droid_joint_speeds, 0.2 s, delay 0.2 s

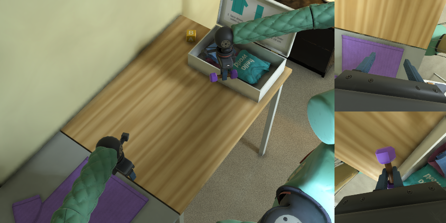R joints 72 63 -91 104 85 -77 -10, 700 -388 132, -11 8 -99, 77 -63 -14, 15. L joints 99 53 -121 114 90 -57 -28, 688 242 181, 1 -18 -98, -100 -7 0, 79. Torso joints 795. Base. Camera 0 697 1670, 41 -42 -81, -75 -66 -4

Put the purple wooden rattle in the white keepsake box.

[-0.04, 0.07, 0.07, -0.13, 0.03, 0.07, 0.42, 0.92, 0.00, 0.00, 0.00, 0.00, 0.00, 0.00, 0.00, 0.28, 0.000, 0.000, 0.000, 0.00]
